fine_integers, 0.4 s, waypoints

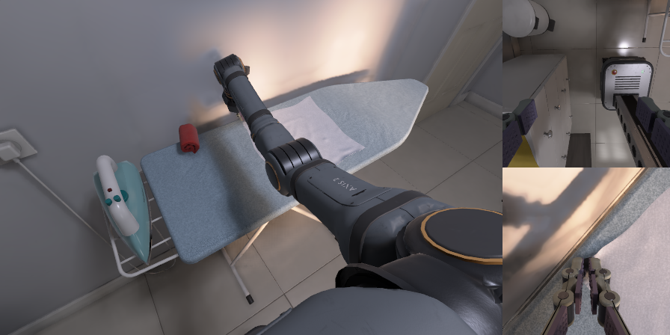R 704 -370 900, 24 -31 -92, -77 -64 2, 6. L 402 338 1132, 0 0 -100, 0 -100 0, 106. Camera 119 -39 1436, 54 -33 -77, -52 -85 0
70438,-36988,90046,26396,-12255,5262,572,40186,33806,113176,31413,-1,-25,10599

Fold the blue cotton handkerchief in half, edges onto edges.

69779,-37532,89696,26419,-12250,5225,475,40233,33815,113169,31420,1,-13,10600
